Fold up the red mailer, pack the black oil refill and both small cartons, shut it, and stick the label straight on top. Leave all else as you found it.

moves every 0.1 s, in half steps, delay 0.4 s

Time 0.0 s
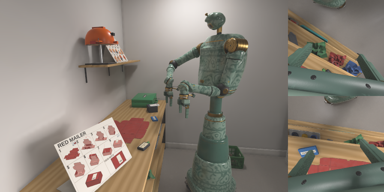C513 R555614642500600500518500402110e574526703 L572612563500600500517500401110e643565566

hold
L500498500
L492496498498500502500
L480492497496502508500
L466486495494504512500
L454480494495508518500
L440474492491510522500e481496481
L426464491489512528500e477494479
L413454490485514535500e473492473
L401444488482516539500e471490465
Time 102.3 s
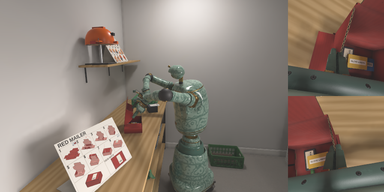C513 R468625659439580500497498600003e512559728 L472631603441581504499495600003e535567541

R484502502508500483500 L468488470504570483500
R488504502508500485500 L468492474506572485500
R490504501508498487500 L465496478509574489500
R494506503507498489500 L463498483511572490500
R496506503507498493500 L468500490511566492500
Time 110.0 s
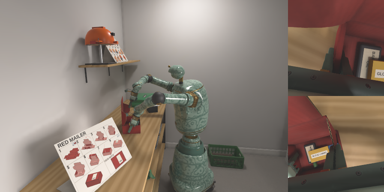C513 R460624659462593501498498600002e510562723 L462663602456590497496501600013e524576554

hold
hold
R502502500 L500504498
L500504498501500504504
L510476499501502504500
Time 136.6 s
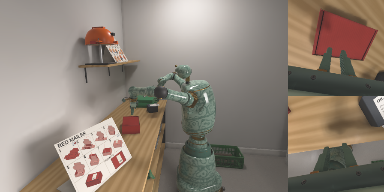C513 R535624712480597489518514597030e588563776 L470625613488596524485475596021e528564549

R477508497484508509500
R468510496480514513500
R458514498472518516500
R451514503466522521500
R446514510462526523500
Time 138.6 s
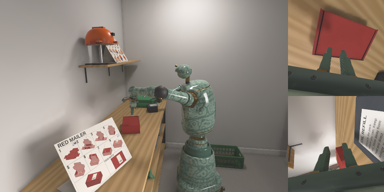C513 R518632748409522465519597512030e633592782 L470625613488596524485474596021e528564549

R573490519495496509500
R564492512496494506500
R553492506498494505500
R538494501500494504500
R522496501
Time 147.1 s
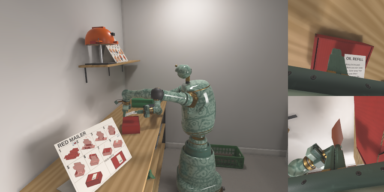C513 R476628632403501474501600500000e540615717 L453631613481595522492476597000e522568559

R500534500502500488500 L505530541501502493500
R500532500502500488500 L506530539503502492500
R502526499500500489500 L505524533503500492500
R502520499 L504520524502500495500
R502510499500500496500 L501526513
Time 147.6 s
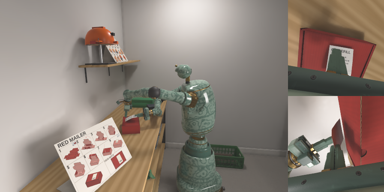C513 R476639632404511474511599501000e540617716 L455638626485598513491486599000e517570573

R502504499 L502534504
L502530499
L502522499
hold
hold
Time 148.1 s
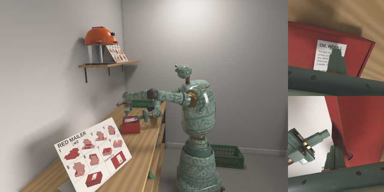C513 R476644632405517474518598501000e541619715 L455644632490598515491484598000e515574578

hold
R503498501500500500510
hold
L500510500
hold
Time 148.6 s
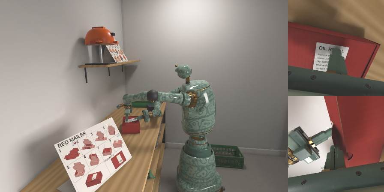C513 R475644632405518474518598502000e541618715 L455647632489598515491484598000e514576578

R519496505 L499510498501502491500
R551490513 L499512498501504476500
R564488518e513516529 L502510499502504473500
R555490518501500502503e510512524
R534492509 L504504498
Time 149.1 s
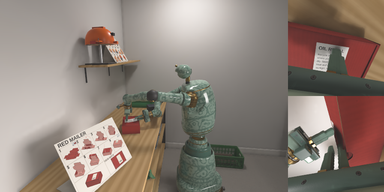C513 R476644632405518474518598502010e541618715 L455648632489598515491484598000e514577578

R516496502 L506490499
R503498501 L522484501
L550484505
L556498504
L536518502
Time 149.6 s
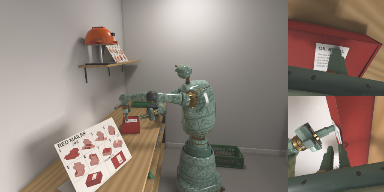C513 R488642635405518474518598502013e543622721 L455647632503599516491484598000e513580584

L513522501
L505514502
L503508501499500507500
L503508501498498520500
L505500502498496520500
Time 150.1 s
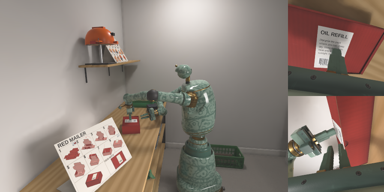C513 R489641635405517474517598502013e543622721 L465647633503599516491484598000e515576576

L510486502500500504500
L525480502502502488500
L547484504503504481500
L554500503501504482500
L536518502
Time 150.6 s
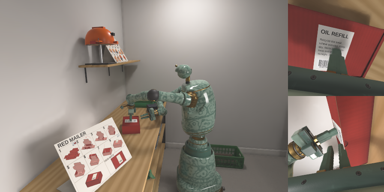C513 R489642635405517474517598502013e543622721 L465648633492599515491485598000e516574573

L514524503500500496500
L504516500
L502506499499498509500
L502506499497496523500e508478488
L502504499498496525500
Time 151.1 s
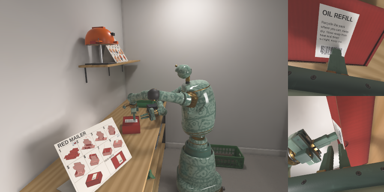C513 R489642635405517474517598502013e543622721 L474647634503599516491485598000e516573571

hold
hold
hold
L500504500500500500500
R497488519500500500510 L501480491501500502510
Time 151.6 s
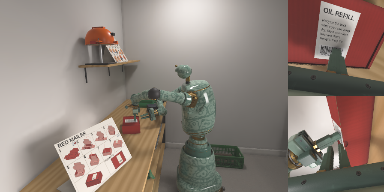C513 R489642635405517474517598502013e543622721 L475648634491598515491484598000e518570569

R490470552 L500436474501500502508
R488454579500500500507e507458577 L498410444500500504509
R494450587e512450584 L500418413501498506500
R496452587500500500507e519450585 L499436390501498508518
R496454587e527452584 L495444382501498508500
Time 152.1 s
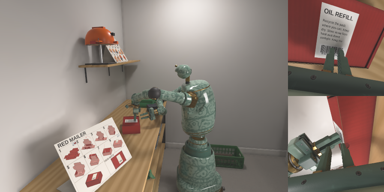C513 R488639640405518474518598502023e544620726 L474643631489598515491484598007e519567566

R495456580500500500503e530456574 L496450395499500507507
R497464564e526464556 L500460418498500505500
R499478539e517478534 L500476448
R499490518 L498488475
R500498504
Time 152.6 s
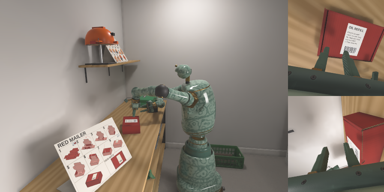C513 R486628661405518474518598502040e547610744 L474627608483597516491482598040e530561548

hold
hold
hold
hold
hold
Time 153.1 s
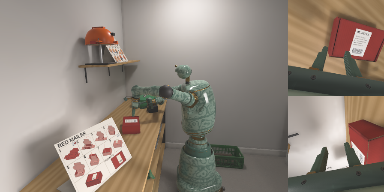C513 R486624668405518474518598502040e551604753 L474623599481597516491483598040e536561540

hold
hold
hold
hold
hold
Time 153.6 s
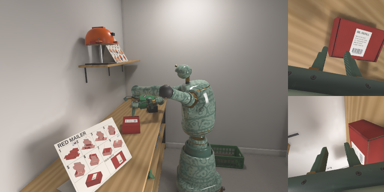C513 R486624668405518474518598502040e551605753 L474623599481597515491483598040e536561541

hold
hold
hold
hold
hold
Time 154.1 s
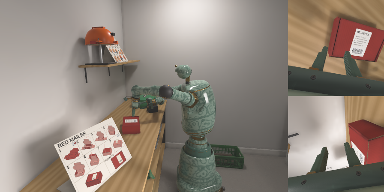C513 R486624668405518474518598502040e551605753 L474623599481597515491483598040e536561541

done
